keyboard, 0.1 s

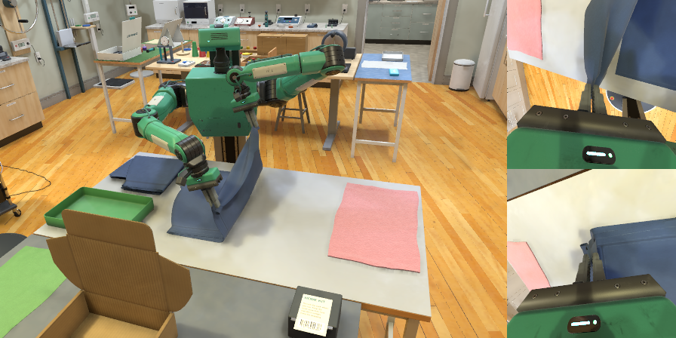R -153 719 1104, 32 94 -9, -90 34 28, 6. L -17 598 1499, 32 94 -11, -90 34 29, 4. Base. Camera 854, -2 47 88, 100 3 0

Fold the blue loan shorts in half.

R> a2 f1 w1 L> a3 f1 w1 x4
